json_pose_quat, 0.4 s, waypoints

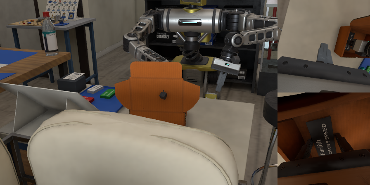R 506 -8 21, 0 0 -100, 15 -99 0, 68. L 458 189 151, 29 -21 -93, 12 -96 26, 0. Base. Camera 1684 283 640, -87 -32 -38, -33 94 -4
{"right": {"position": [0.506, -0.008, 0.021], "rotation": [0.002, -0.997, -0.076, -0.001], "gripper": 0.068}, "left": {"position": [0.458, 0.189, 0.151], "rotation": [0.120, 0.980, 0.077, 0.140], "gripper": 0.000}, "base": [0.000, 0.000, 0.000]}

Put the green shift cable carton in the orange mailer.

{"right": {"position": [0.506, -0.012, 0.092], "rotation": [0.001, -0.997, -0.076, -0.001]}}
